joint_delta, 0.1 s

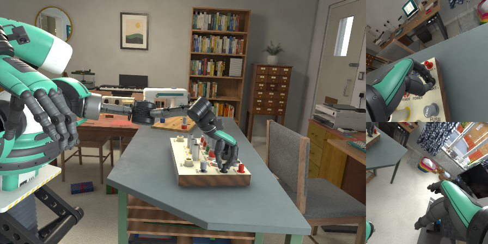R joints 136 92 -72 128 -79 103 -143, 343 -328 285, 1 0 -100, 100 0 1, 96, tips 15 -12 123, 21 106 124, 4 106 125, -13 107 122, -28 104 102. L joints 89 25 -67 75 40 -95 71, 671 151 73, -1 -1 -100, -85 -52 1, 10, tips 15 -35 124, 23 -59 125, 6 -60 124, -10 -40 59, -21 -40 53. Torso joints 199. Base. Camera 643 -729 433, -13 96 -24, 99 15 5

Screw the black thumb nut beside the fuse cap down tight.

R499500499500499499500500 L479578522551602652244490t502483494i499508497m500506497r500499498l500499499 B500500500
